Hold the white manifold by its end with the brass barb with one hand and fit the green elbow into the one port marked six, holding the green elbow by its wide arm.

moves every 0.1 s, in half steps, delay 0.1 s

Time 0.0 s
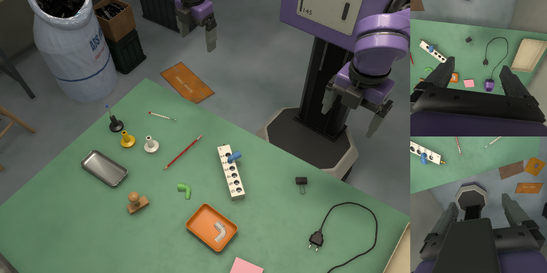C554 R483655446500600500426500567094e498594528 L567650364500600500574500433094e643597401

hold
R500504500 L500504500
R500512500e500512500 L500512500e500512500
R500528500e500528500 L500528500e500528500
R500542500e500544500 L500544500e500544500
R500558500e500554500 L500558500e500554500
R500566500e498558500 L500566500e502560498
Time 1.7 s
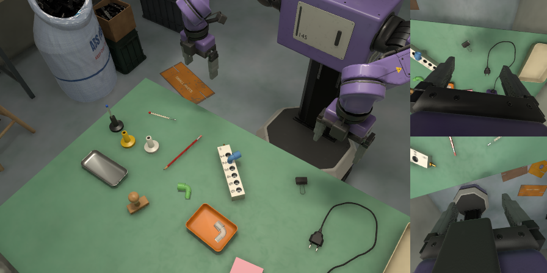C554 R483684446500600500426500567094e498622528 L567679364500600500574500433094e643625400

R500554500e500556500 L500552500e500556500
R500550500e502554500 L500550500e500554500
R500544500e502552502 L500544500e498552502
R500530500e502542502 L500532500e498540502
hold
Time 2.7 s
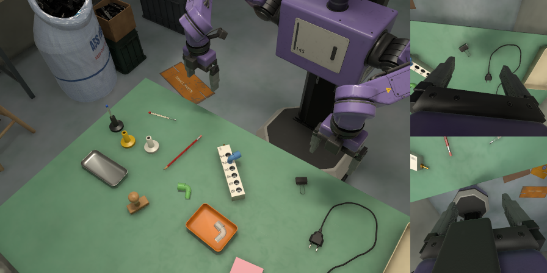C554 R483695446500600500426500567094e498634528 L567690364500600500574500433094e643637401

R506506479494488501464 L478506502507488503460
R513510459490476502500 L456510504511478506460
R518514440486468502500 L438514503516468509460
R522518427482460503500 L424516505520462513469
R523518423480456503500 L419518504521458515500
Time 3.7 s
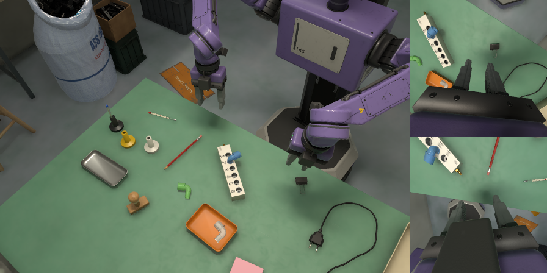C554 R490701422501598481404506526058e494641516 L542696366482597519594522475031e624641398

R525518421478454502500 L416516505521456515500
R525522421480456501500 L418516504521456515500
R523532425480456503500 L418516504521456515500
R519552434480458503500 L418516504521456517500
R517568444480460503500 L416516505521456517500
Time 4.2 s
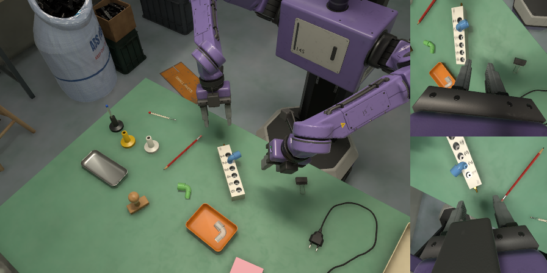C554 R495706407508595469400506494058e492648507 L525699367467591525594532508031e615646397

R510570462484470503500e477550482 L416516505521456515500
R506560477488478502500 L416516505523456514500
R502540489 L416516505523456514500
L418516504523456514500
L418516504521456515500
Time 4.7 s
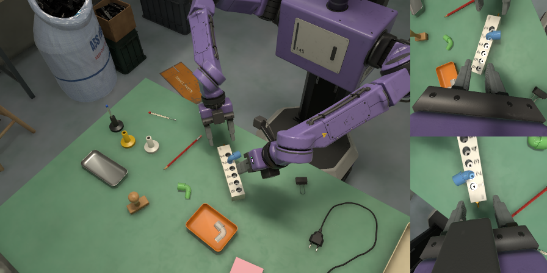C554 R497717401511592464402504479058e488656505 L507703368449582526582537543031e607651397

L418516504521456515500
L416516505521456515500
L417516502521456515500
L418516504521456515500
L417516502521456515500
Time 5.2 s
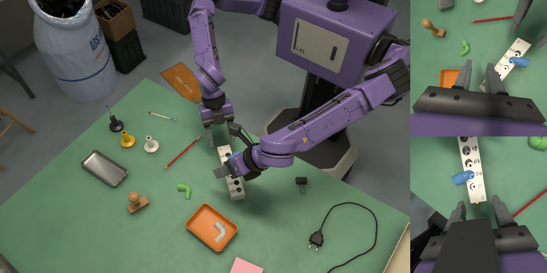C554 R497717401511592464402504479058e488656505 L492706369436574521564535568031e599656399

L417518502521456515500
L419520502521456515500
L425528503521454515500
L432534504521454515500
L441546502521456515500
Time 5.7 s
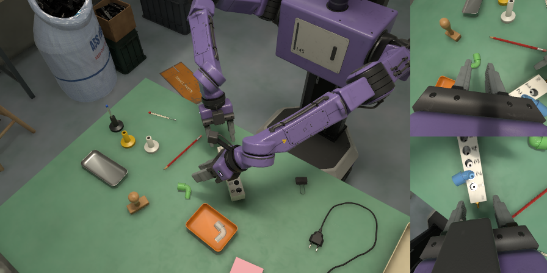C554 R497717401511592464402504479058e488656505 L476711369425565511537528589031e591662402

L451552500521458515500
L464552500517464513500
L476542500512472510500
L488528500
hold
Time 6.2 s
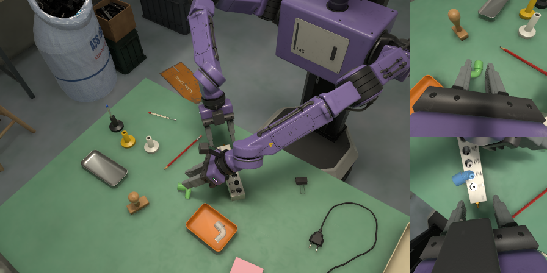C554 R497717401511592464402504479058e488656505 L469720370419559499513520597031e587666404

hold
L500500500500498500500
hold
hold
hold
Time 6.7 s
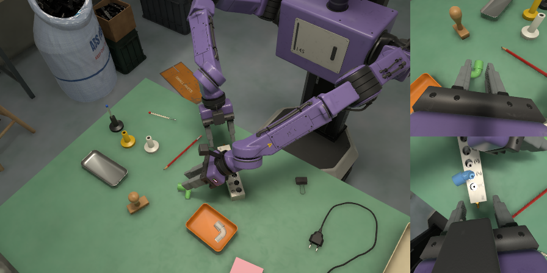C554 R497717401511592464402504479058e488656505 L469720369419559498512520597031e587666404

R501512496 L496508501
R505524491 L490516502502500502500
R507540484 L480526503
R507546483 L474530502
R507544483 L472528501
R506538487 L476524500
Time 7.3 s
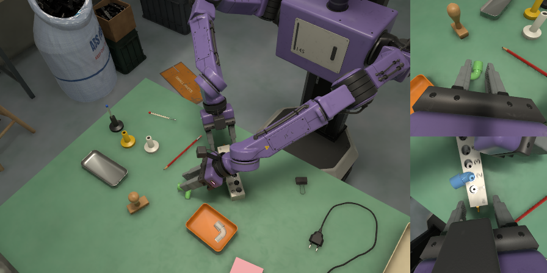C554 R498724399512593464402504479058e489658501 L465725370419558499512519598031e583672406

R502524489 L482514501
L490508500
R502506498
hold
hold
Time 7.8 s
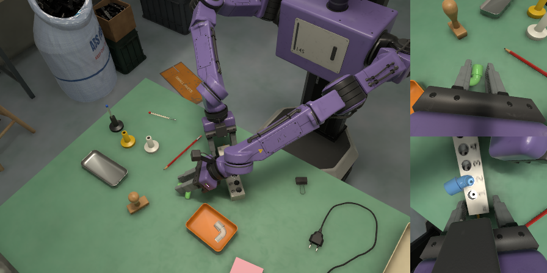C554 R498728398511592464402504479058e489660500 L463727370419558499512519597031e581677407

hold
R500500500500500500460 L500500500500500500469
R500498500500500500460
R500498500500500500460
R500500500500500500490
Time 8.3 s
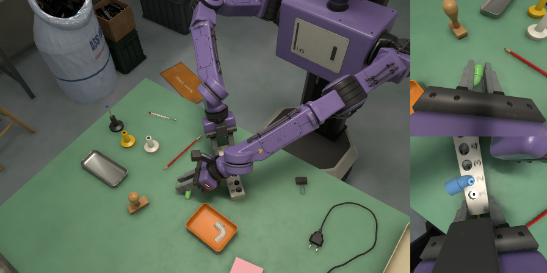C554 R498728398511592464402504479040e489660500 L463727370419558499512519597021e581677407

R500500500500500500490 L500496500
R500500500500500500490 L504484501503496504500
L510464500507492507500
L522440498513484514500
L532424496520476519500
L538432495525470524500
L541448493527468526500
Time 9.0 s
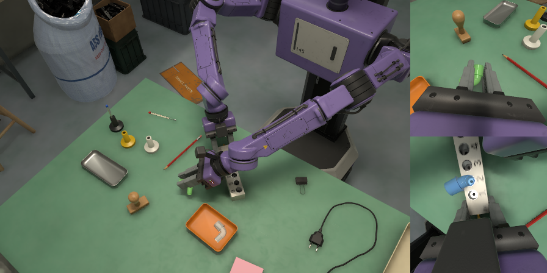C554 R498728397511592464402504479040e489660500 L466717369415552495501512599021e589664403

L541470491527468528500
L540480487527468528500
L538486487527468528500
L538488487527466528500
L540488487527466528500e566546448
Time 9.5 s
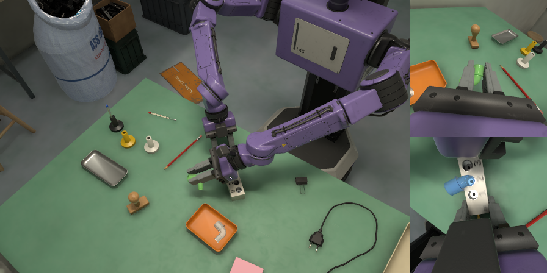C554 R498728397511592464402504479040e489660500 L474712367409537483478491597021e603664392

L540488487527466528500e559550455
L542486485527466528500
L540486485527466528500
L540488485527466528500
L540490485527466528500
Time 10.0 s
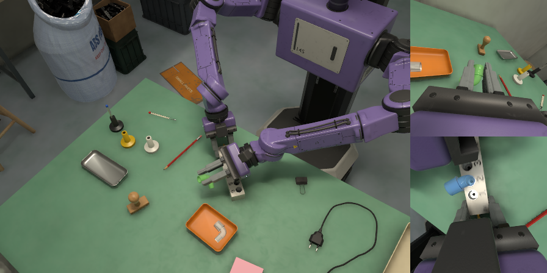C554 R498728397511592464402503479040e489660500 L482709365409525467460468586021e614674385

L540492487525466528500
L542492487525466528500
L542492487525466528500
L542492487527466528500
L542494487527468528500
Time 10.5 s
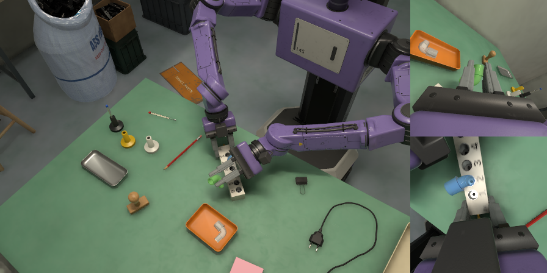C554 R498728397511592464402503479040e489660500 L492707361416515448450443565021e619680382

L542496487527466528500
L542496485527466528500
L542496487527466528500
L542496485525466528500
L544496486525466526500
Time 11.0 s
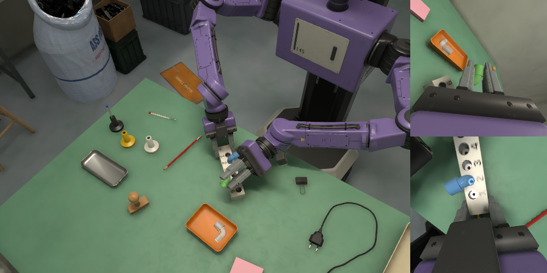C554 R498728397511592464402503479040e489660500 L499706359426511434450424543021e621684381

L544498486527466526500
L542498487527466526500
L538502487527466528500
L532508488527466528500
L525522492527466528500
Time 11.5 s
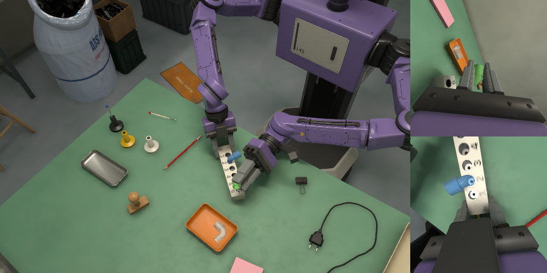C554 R498728397511592464402503479040e489660500 L508706356441512420459410517021e621685381

L515534495527466526500
L508538499522472521500
L502530500515478516500
L500518500510488508500
hold
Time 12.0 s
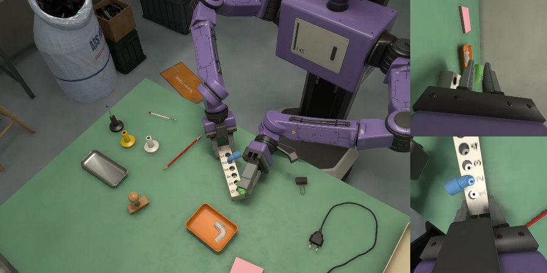C554 R498728397511592464402504479040e489660500 L511712355455517412472404495021e615688383

L500502500502498502500
hold
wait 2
L500504500
L498508498
L498512498500500498500
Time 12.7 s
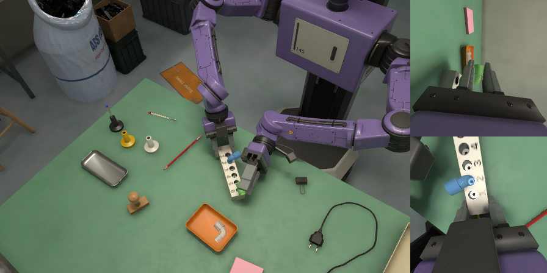C554 R498728397511592464402503479040e489660500 L510713355457518412474404493021e614688383

L498510498
L498510500
L500510500
hold
hold
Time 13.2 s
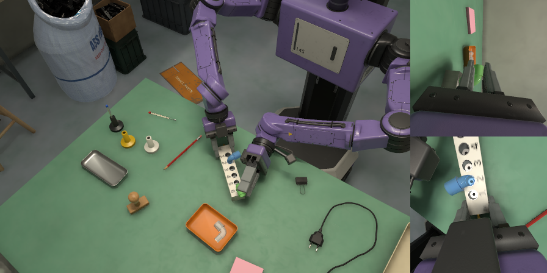C554 R498728397511592464402503479040e489660500 L510715355457518412473404494021e614689383

hold
hold
L500506500
L500510500
L500514502498500500500
L500516502
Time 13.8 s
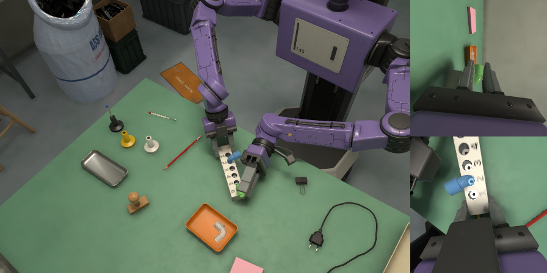C554 R498728397511592463402503479040e489660500 L510716355457518412474404494021e614689383

L500516502
hold
L500508500
L500500498502500498500
hold
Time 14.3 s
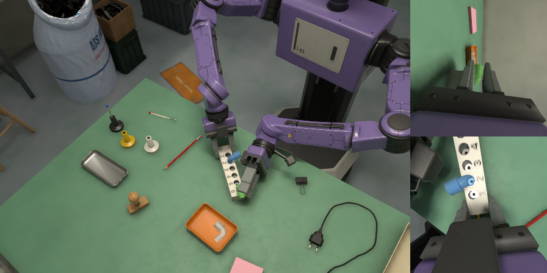C554 R498728397511592463402503479040e489660500 L510717355457517412474404494021e614690383

hold
hold
L500500500500500500510
L500500500500500500505
hold
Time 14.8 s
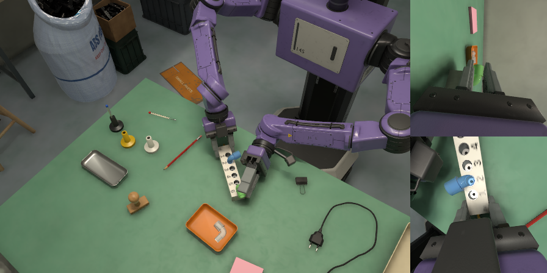C554 R498728397511592464402503479040e489660500 L510717355457518412474404494029e614689383

L500500500
L500498500500500498500
L500498502501500494500
L500498502504500487500
L501496506506500475500
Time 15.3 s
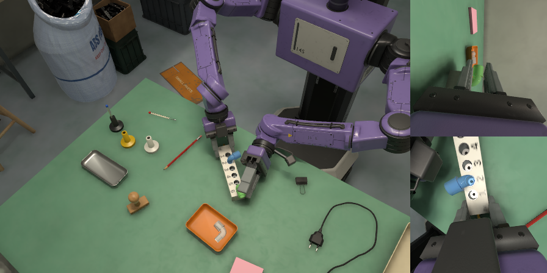C554 R498728397511592464402504479040e489660500 L510717355457519412471405493026e613689383

L501496506510502466503
L501496506516508463500
L500498502524516465500
L500502500529522471500
L498502500534526474500
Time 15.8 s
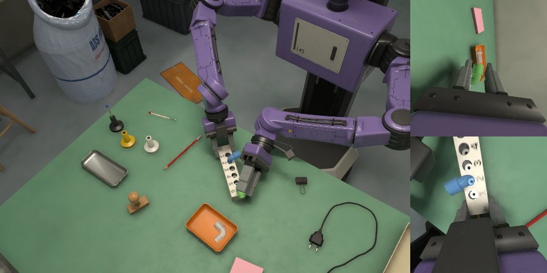C554 R498728397511592464402504479040e489660500 L510716356458539418449415485029e615685383

L496502501534526476500
L496502501535526478500
L498502500535526478500
L498502500535528478500
L498502500535528478500
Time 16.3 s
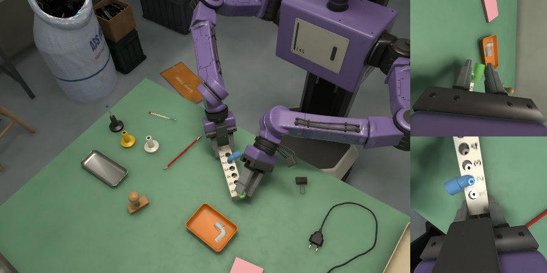C554 R498728397511592464402503479040e489660500 L510717356454564438433429478029e619684382

L498502500534528476500
L496502501534526476500
L496502501534526476500
L496502501535526478500
L498502500534526476500
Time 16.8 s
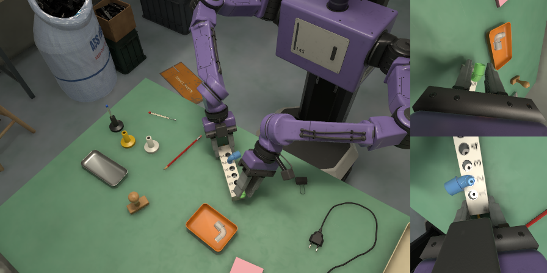C554 R498728397511592464402504479040e489660500 L509718356457583464418448477029e616683383

L498504500530522472500
L498504500525516467500
L498506502517508469500
L498504502510504474500
L500502500505500485500
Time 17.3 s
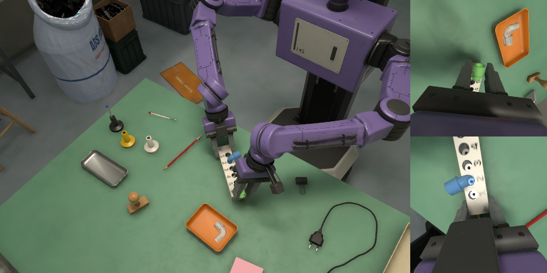C554 R498728397511592464402504479040e489660500 L509719356472595483407469479029e604678388

L500500500
hold
hold
hold
L500500500500500500471
hold
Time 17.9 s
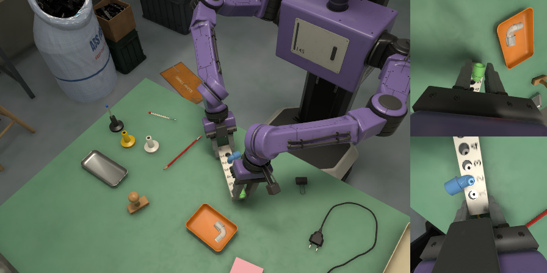C554 R498728397511592464402504479040e489660500 L509719356475596484407472478025e602678389

hold
hold
L500504502498500498500
R500500498 L501508504496500499500
R501500496 L499514506493502497500
L499520508493502497500
